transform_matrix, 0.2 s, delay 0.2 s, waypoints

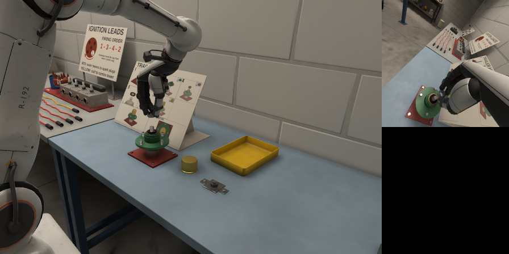R 579 262 173, 0 0 -100, 5 100 0, 17, tips 21 46 176, 34 86 178, 9 81 177, -14 60 80, -31 60 72. Camera 28 -462 492, 66 64 -39, 71 -71 2
matrix: -0.999 0.053 -0.003 0.579 0.053 0.999 -0.002 0.262 0.003 -0.002 -1.000 0.173; gripper: 0.017; thumb: 0.021 0.046 0.176; index: 0.034 0.086 0.178; middle: 0.009 0.081 0.177; ring: -0.014 0.060 0.080; little: -0.031 0.060 0.072

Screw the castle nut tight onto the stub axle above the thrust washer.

matrix: -0.999 0.053 -0.003 0.577 0.053 0.999 -0.003 0.261 0.003 -0.003 -1.000 0.148; gripper: 0.002; thumb: 0.022 0.055 0.174; index: 0.033 0.080 0.176; middle: 0.009 0.078 0.176; ring: -0.014 0.061 0.079; little: -0.030 0.059 0.073
